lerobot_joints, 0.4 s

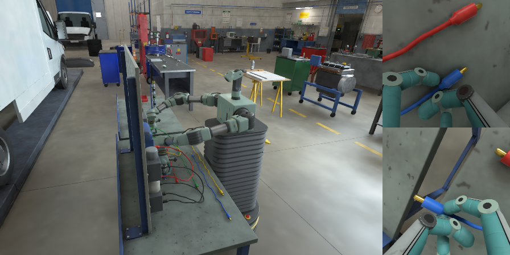R joints 85 43 -108 63 -131 92 88, 585 -475 41, 0 -36 -93, 1 93 -36, 15, tips 0 28 102, 9 -1 132, -9 -1 132. L joints 83 9 -112 62 -129 101 116, 583 141 7, 0 36 -93, 0 93 36, 29, tips 0 -28 102, 17 -10 132, -17 -10 132. Torso joints 309. Base. Camera 800 1439 973, -27 -87 -42, -96 29 1
{"right_j1.pos": 85.3, "right_j2.pos": 43.3, "right_j3.pos": -108.4, "right_j4.pos": 63.3, "right_j5.pos": -131.4, "right_j6.pos": 92.3, "right_j7.pos": 88.4, "right_grip.pos": 11, "right_thumb_x.pos": 0.0, "right_thumb_y.pos": 28.1, "right_thumb_z.pos": 102.2, "right_index_x.pos": 9.1, "right_index_y.pos": -1.4, "right_index_z.pos": 132.1, "right_middle_x.pos": -9.1, "right_middle_y.pos": -1.4, "right_middle_z.pos": 132.0, "left_j1.pos": 83.2, "left_j2.pos": 9.1, "left_j3.pos": -111.6, "left_j4.pos": 62.5, "left_j5.pos": -129.1, "left_j6.pos": 100.7, "left_j7.pos": 115.7, "left_grip.pos": 21, "left_thumb_x.pos": 0.0, "left_thumb_y.pos": -28.4, "left_thumb_z.pos": 102.3, "left_index_x.pos": 17.1, "left_index_y.pos": -9.8, "left_index_z.pos": 132.4, "left_middle_x.pos": -17.1, "left_middle_y.pos": -9.8, "left_middle_z.pos": 132.4, "t1.pos": 308.6, "forward.pos": 0.0, "left.pos": 0.0, "turn_left.pos": 0.0}

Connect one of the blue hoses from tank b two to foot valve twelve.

{"right_j1.pos": 85.3, "right_j2.pos": 43.3, "right_j3.pos": -108.4, "right_j4.pos": 63.3, "right_j5.pos": -131.4, "right_j6.pos": 92.3, "right_j7.pos": 88.4, "right_grip.pos": 11, "right_thumb_x.pos": 0.0, "right_thumb_y.pos": 28.2, "right_thumb_z.pos": 102.1, "right_index_x.pos": -9.7, "right_index_y.pos": -3.0, "right_index_z.pos": 118.5, "right_middle_x.pos": 9.7, "right_middle_y.pos": -3.6, "right_middle_z.pos": 118.5, "left_j1.pos": 83.1, "left_j2.pos": 9.1, "left_j3.pos": -111.7, "left_j4.pos": 62.8, "left_j5.pos": -129.3, "left_j6.pos": 100.6, "left_j7.pos": 116.0, "left_grip.pos": 12, "left_thumb_x.pos": 0.0, "left_thumb_y.pos": -28.4, "left_thumb_z.pos": 102.2, "left_index_x.pos": 6.0, "left_index_y.pos": -3.8, "left_index_z.pos": 134.4, "left_middle_x.pos": -6.1, "left_middle_y.pos": -3.8, "left_middle_z.pos": 134.4, "t1.pos": 308.6, "forward.pos": 0.1, "left.pos": 0.0, "turn_left.pos": 0.0}
